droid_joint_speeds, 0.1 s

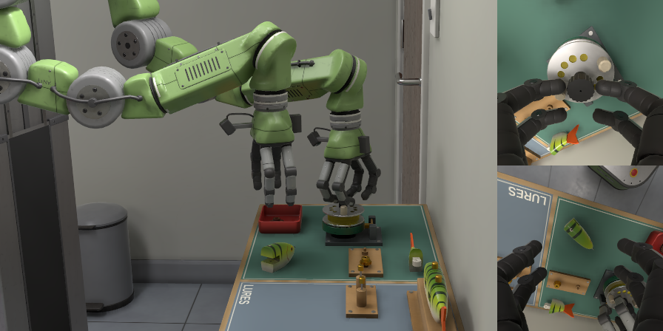R joints -22 -7 68 49 56 -143 -46, 492 -30 926, 0 0 -100, -57 82 0, 86, tips 19 -51 146, 18 51 146, -18 51 147, -18 -51 147. L joints -6 8 47 46 41 -119 -63, 584 139 858, 6 -2 -100, 34 94 0, 29, tips 18 23 131, 18 -23 130, -18 -22 131, -18 23 130. Torso joints 736. Base. Camera 1024 -1315 1359, -40 88 -27, 92 40 -4

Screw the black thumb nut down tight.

[0.00, 0.00, 0.00, 0.00, 0.00, 0.00, 0.00, 0.32, 0.000, 0.000, 0.000, 0.000, 0.000, 0.000, 0.000, 0.000, 0.000, 0.000, 0.000, 0.000, 0.02, -0.05, 0.25, -0.29, -0.20, 0.09, 2.09, 0.77, 0.000, 0.000, 0.000, 0.000, 0.000, 0.000, 0.000, 0.000, 0.000, 0.000, 0.000, 0.000, 0.000, 0.000, 0.000, 0.00]
